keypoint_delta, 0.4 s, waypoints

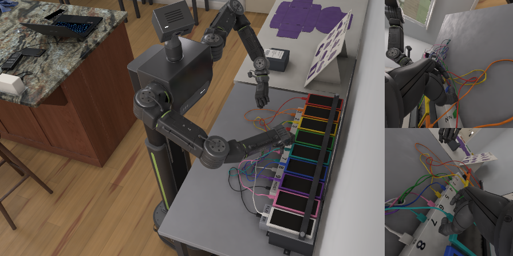R 259 1265 1078, 10 99 -4, 39 0 92, 21, tips 14 16 92, 14 63 92, 5 36 61, -8 34 55, -18 33 48. L 209 1257 1349, 31 93 -19, 45 3 89, 13, tips 14 -22 90, 14 -58 92, 6 -37 63, -9 -34 56, -18 -33 50. Base. Camera 1370, -8 71 70, 99 11 0

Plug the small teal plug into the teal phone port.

R426461461499501496503501504t500499499i500501500m500501501r500500501l500500502 L499500500502499505498499497t500500500i500499499m500500499r500500500l500500499 B500500500
